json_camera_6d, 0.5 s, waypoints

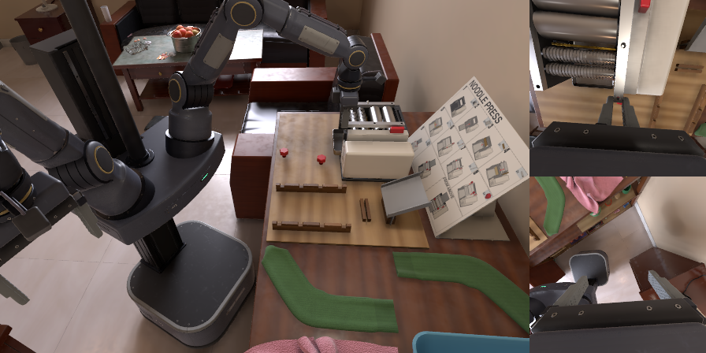R -291 118 469, 6 72 69, -52 62 -59, 110. L 251 -171 1041, 6 72 69, -10 69 -71, 15. Base. Camera 786, -6 -72 -69
{"right": {"position": [-0.291, 0.118, 0.469], "rotation": [0.854, 0.323, -0.407, -0.516, 0.618, -0.593], "gripper": 0.110}, "left": {"position": [0.251, -0.171, 1.041], "rotation": [0.993, 0.028, -0.117, -0.103, 0.694, -0.712], "gripper": 0.015}, "base": [0.000, 0.000, 0.000]}

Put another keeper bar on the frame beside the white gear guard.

{"right": {"position": [-0.291, 0.118, 0.469], "rotation": [0.854, 0.322, -0.408, -0.516, 0.618, -0.593], "gripper": 0.110}, "left": {"position": [0.252, -0.164, 1.049], "rotation": [0.993, 0.025, -0.119, -0.103, 0.695, -0.712], "gripper": 0.006}, "base": [0.000, 0.000, -0.001]}
